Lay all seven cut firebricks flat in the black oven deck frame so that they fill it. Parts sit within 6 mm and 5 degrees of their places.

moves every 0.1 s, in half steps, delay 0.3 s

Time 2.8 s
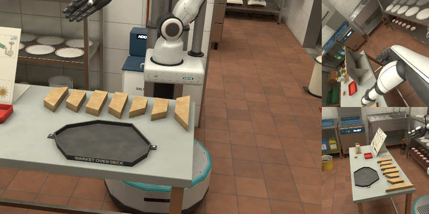C527 R417606672459539418427539556136t521485675i530648677m506649678r482650673l460647646e570560728

hold
Ri499500500m500498500
Ri497500500m500473498r500485502l500497502
Ri494500500m501437479r501441491l502469509
Ri493500499m502425446r502417458l509424494
Rm503449441r503434425l510416453
Rm502481460r501474440l505453435
Rm501496486r501496474l502489452
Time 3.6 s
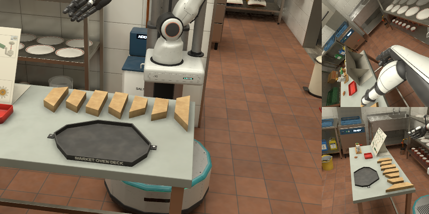C527 R417606672459539418427539556116t521484675i525648677m506596664r483603669l462623654e570560728

Rm500499491l500500485
Ri500501500r501500495l501500494
R485506498503500495500t500506501i500496500
R464514497505500488500t500511501i500490500
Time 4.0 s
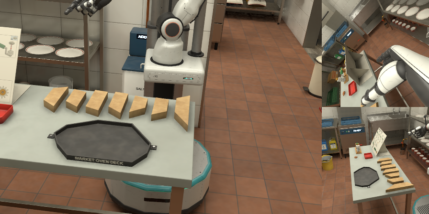C527 R417605672459539418427539556097t521484675i522643678m509562611r485557599l470555589e570560728

R442526499510502481500t500514501i500488500
R424534503517504477500t500513500i500489500
R429532481521500478500t500513500i500488500
R451520447522494482500t500512500i500489500
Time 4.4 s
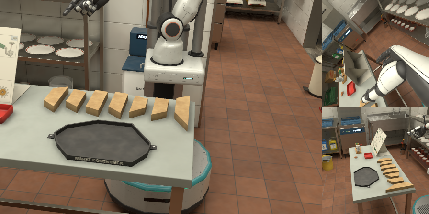C527 R412608672461544419429542557083t522494676i522635678m509562606r486557595l470555585e560553726

R485504419520488489500t500512500i500489500
R519486406516482498500t500511500i500488500
R545480404513478503500t500510500i500495500
R556484407511478503500t500503500i500495500
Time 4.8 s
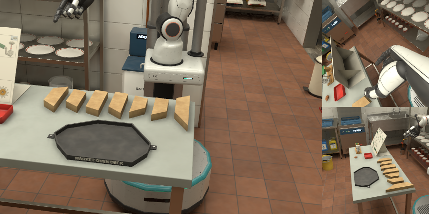C527 R399615665472562426435544562059t522510677i522620678m509562606r486557595l470555585e538545724

R563492409509478502500t500503500
R569500414510476499500t500503500
R575504421511476501500i500496500m500500499r500500499
R580506426511476503500t500510499i500489499m500500496r500500496l500501497
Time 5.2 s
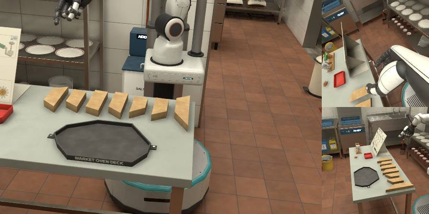C527 R409612644482569430426537556044t522520677i522610678m509562606r486557595l470555585e535545728

R585506428511476503500t500501500i500501500m501500500r500500499l500501500
R587504430511478503500m500500501r500500501l500500501
R591502435510478506500m500500502
R594500439509476510500
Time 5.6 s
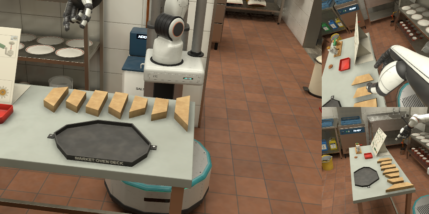C527 R426613627491576435416530546033t522527676i522602678m509562603r486557592l470556583e532545731

R594494441507476511500
R595490444507476511500
R598488448505478513500
R601484451502478514500
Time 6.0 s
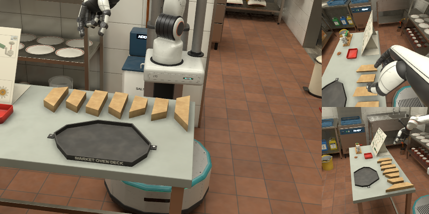C527 R446614613495581441408520535040t522524677i522609678m509562605r486557594l469555585e527545734

R596482457499478513500
R586482463499480511500
R571484471496482509500
R553488482496486507500
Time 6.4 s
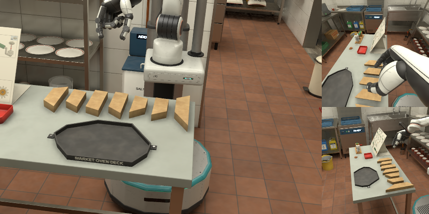C527 R467610602494582444403507521040t522524677i522609678m509562605r486557594l469555585e522545736

R531492492
hold
R500500500499498498500
hold
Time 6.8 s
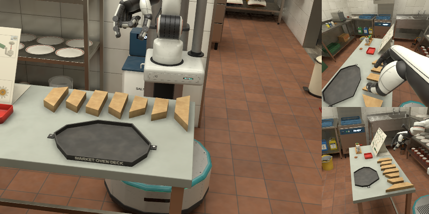C527 R481607596493581442401499511040t522524677i522609678m509562605r486557594l469555585e519545736

hold
B500496500
B500485500
B501471500
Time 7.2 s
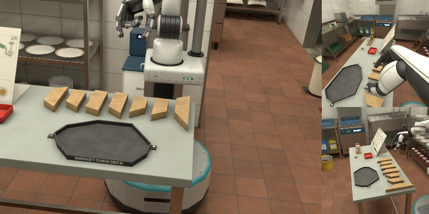C527 R482607596494581441401500510040t522524677i522609678m509562605r486557594l469555585e519545736

B501458500
B501449500
B501442500
B501441500
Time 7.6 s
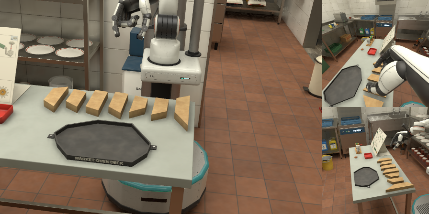C527 R473607595493581441401500510040t522524677i522609678m509562605r486557594l469555585e508545736

B501442501
B501448501
B501456500
B500469500
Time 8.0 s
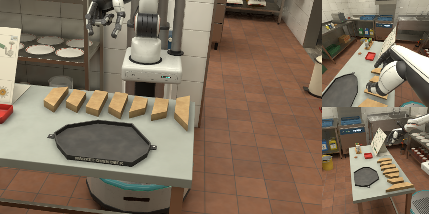C527 R448607595494581441401500510040t522524677i522609678m509562605r486557594l469555585e482545736

B500482500
hold
hold
hold
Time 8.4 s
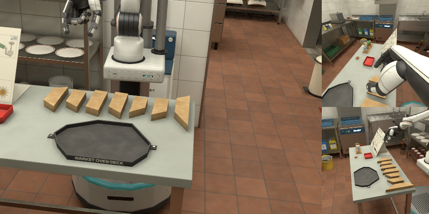C527 R430607595495581441400500510040t522524677i522609678m509562605r486557594l469556585e468545736

hold
hold
R500502500
R500508500e500508500
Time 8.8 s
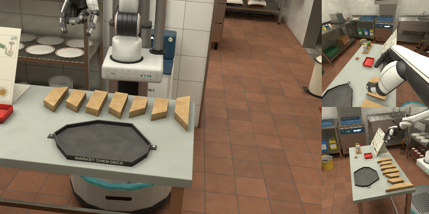C527 R431607595494581441401500510040t522524677i522609678m509562605r486557594l469556585e468545735

R498518501e500520500
R499526502e501530502
R500536500e501536502
R500544500e500540500
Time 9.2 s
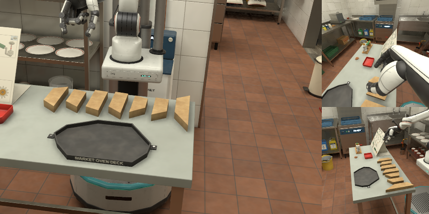C527 R431608595494581441401500510040t522524677i522609678m509562605r486557594l469556585e468547735

R500554500e499542498
R498546501e500542500
R499544502e500542500
R499538502e501540502
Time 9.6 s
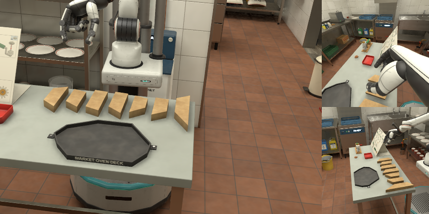C527 R430617595494581441401500510040t522524677i522609678m509562605r486557594l469555585e468555735

R500538500e500540500
R500540500e500542500
R500542500e500542500
R500538500e500540500
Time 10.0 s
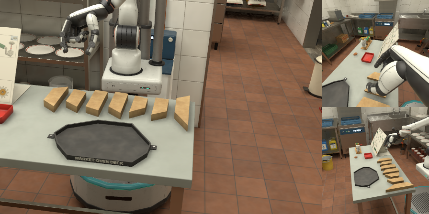C527 R430627595494581441401500510040t522524677i522609678m509562605r486557594l469556585e468564735

R501540502e500540500
R499538502e501540502
R498540501e500540500
R500536500e500540500
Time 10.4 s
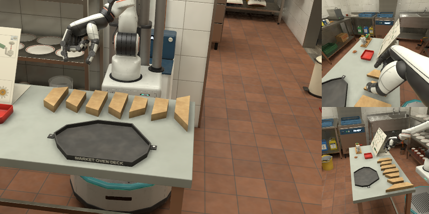C527 R431636595494581441401500510040t522524677i522609678m509562605r486557594l469556585e468573735

R500538500e500540500
R500538500e500540500
R498542501e500540500
R498540501e500540500
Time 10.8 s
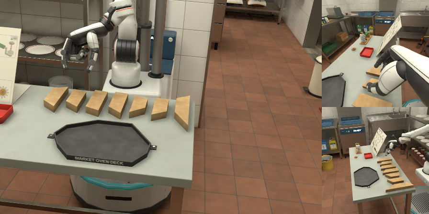C527 R431645595494581441401500510040t522524677i522609678m509562605r486557594l469556585e468582735

R500538500e500540500
R501540502e500540500
R501538502e501540502
R500532500e501540502
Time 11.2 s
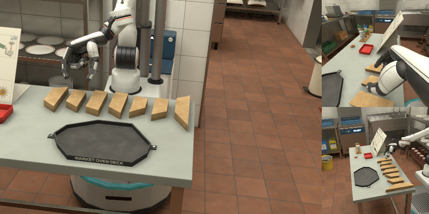C527 R430654595494581441401500510040t522524677i522609678m509562605r486557594l469556585e468591735

R500524500e501540502
R498516501e501528502
hold
hold
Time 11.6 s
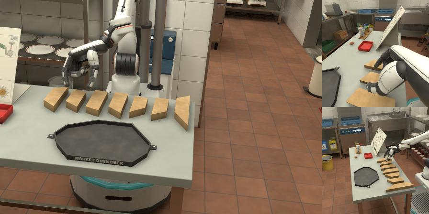C527 R431662595494581441401500510040t522524677i522609678m509562605r486557594l469556585e468600735

hold
R500502500
hold
R499502502t500502500i500499500
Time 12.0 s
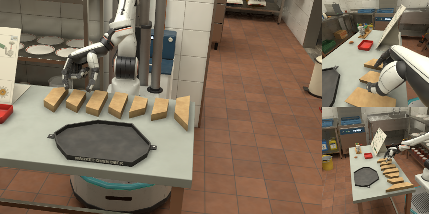C527 R430663595494581441401500510040t522524677i522609678m509562605r486557594l469556585e468601736

R493506512t500501500
R485514520500498500500
R486526518i499499500
R491536513
R495542505
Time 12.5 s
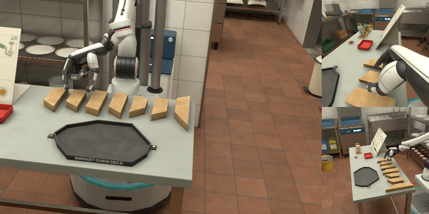C527 R429664596494581441400500510039t522525677i522608678m509562605r486557594l469556585e468602738

R499540502500500500500
R500530500
R501518502
R500508500
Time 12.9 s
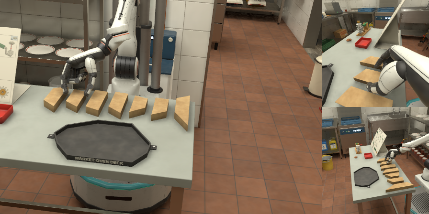C527 R428672598495581441400500509038t522525677i521608678m509562605r486557594l469556585e468602738

R500502500
hold
Rt499500500
Rt499503500i500496500
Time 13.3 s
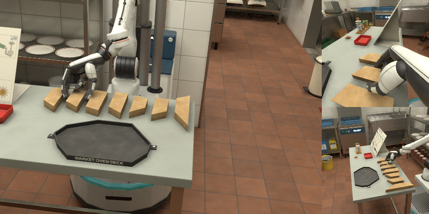C527 R428676598495581441400500509038t522525677i521608678m509562605r486557594l469556585e468602737

Rt499506500i500494500
Rt500505500i500494500
Rt500505500i500499500
Rt501504499i501493499
Rt501516497i502481496m500500497r500500497l501500497
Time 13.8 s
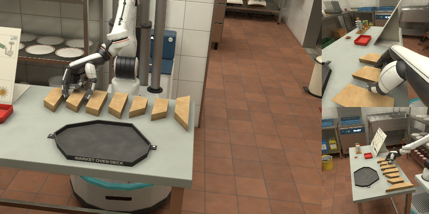C527 R428676598495581441400500509032t521529677i521604678m509561605r486557594l469556585e468602737

Rt503528493i504470492m500499495r500500496l501501496
Rt503532492i504467491r500500496
Ri504467491m500500495r500500496l501501496
Rm500500495r500500496
Rt503530492i504469491m500500496r500501496l501501497
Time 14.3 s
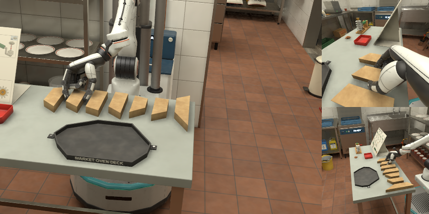C527 R428676598495581441400500509028t521532676i522602678m509561601r486557591l470556581e468602737

Rt502528493i504472492m500500496r500501496l500501497
Rt502526494i504473493m500500496r500501496l500501497
Rt502525494i503474494m500501496r499501496l500501497
R500496500m500501497r499501497l500501497
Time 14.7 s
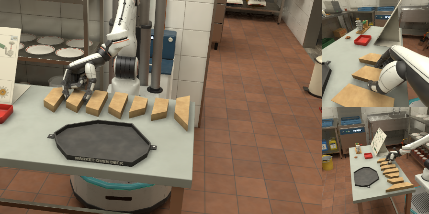C527 R428676598495581441400500509028t521532676i521602678m509561596r486558586l470557577e468602737

R500484500t502524494i503475494m500502498r499501497
R500466500m500502498r500502498
R503442495500496500500t503522495i504477494
R507428488500492500500i504477495r500502499
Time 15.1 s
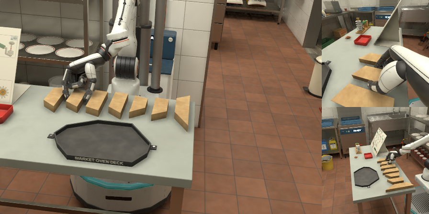C527 R428675598495581442400500509029t521532676i520602678m509562591r486559581l469559573e468602737

R519438468500482500500t502521496
R532458448499470502500t503522495
R538476439499464502500
R538488439498464501500
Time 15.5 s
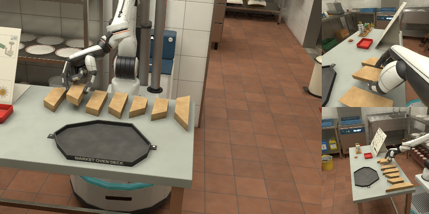C527 R429663596497581441400500504030t521532676i522602678m509564589r486561579l469559573e469602738

R538494439498464501500
R538496439496464501500
R537496437496464501500
R537498437496462501500
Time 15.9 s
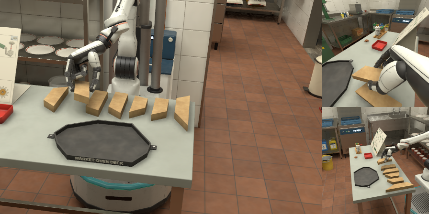C527 R438659583511582443402499478030t521531676i522602678m509564589r486561579l469559573e469601732

R538496439496462501500
R536496439496464501500
R536496439496464501500
R537496437494464500500
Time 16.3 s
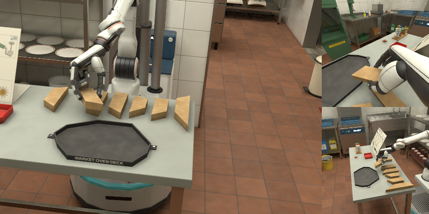C527 R447659569526582448412497452030t521531676i522602678m509564589r486561579l469559573e468599722

R537494435494466500500
R537496437496466499500
R537498437496464499500
R535500437494464500500
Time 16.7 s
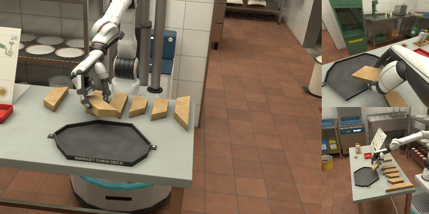C527 R457659555538581456429495430030t521531676i522602678m509564589r486561579l469559573e467600709

R537500437494464500500
R539502436495466497500
R539502436495466497500
R539504436495466497500
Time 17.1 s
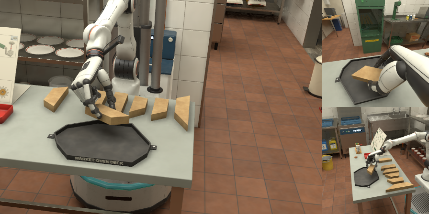C527 R465660541547582467451493413030t521531676i522602678m509564589r486561579l469559573e464603692

R536504441495468497500
R534504446495472497500
R526502458497478497500
R518500473497486497500
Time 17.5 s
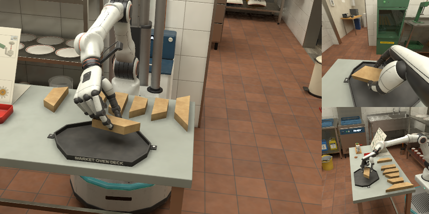C527 R474661527554582480476492403030t521531676i522602678m509564589r486561579l469559573e460611672

R509498487497492497500
Rt504522495i502478495
hold
hold
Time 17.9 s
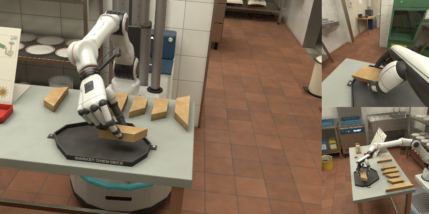C527 R480663519557581488491491401030t521531676i522602678m509564589r486561579l469559573e459618662

hold
R499496502499502498500
R497498490498500499500
R494500470496498499500t503521495i503479495
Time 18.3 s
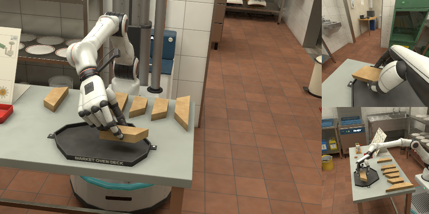C527 R480663519557581487491491401030t522531676i521602678m509564589r486561579l469559573e459618662

R490508455497498497500
R490514453495500497500
R490520463
R494520479t502523495i502478495
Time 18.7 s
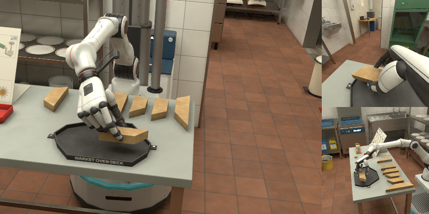C527 R479663514558580486492489401030t522531676i521602678m509564589r486561579l469559573e457623656

R498522492498500499500
R501518498
R502516499
R500512500t503521495
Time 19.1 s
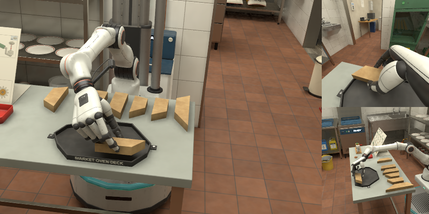C527 R478669507559580486492488401030t522531676i521602678m509564589r486561579l469559573e456629651

R501508502
R501506502t502520496i503480496
R501504502
hold
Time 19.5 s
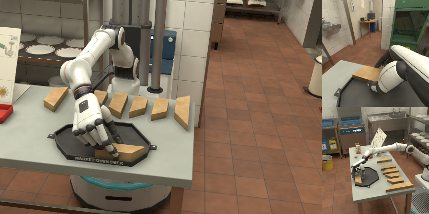C527 R478673506559579485492487401030t522531676i520602678m509564589r486561579l469559573e456629651

hold
R501502502t501510498i502490498
Rt499500500i500499500
Rt500499500i500501500
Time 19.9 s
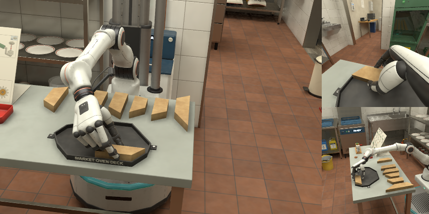C527 R478674506559579485492487401030t522531676i520602678m509564589r486561579l469559573e456629651

Rt500498500i500501500
Rt500498500i500501500
Rt500497500i500502500
Rt500496500i501504500m500499506r500498505l500499502
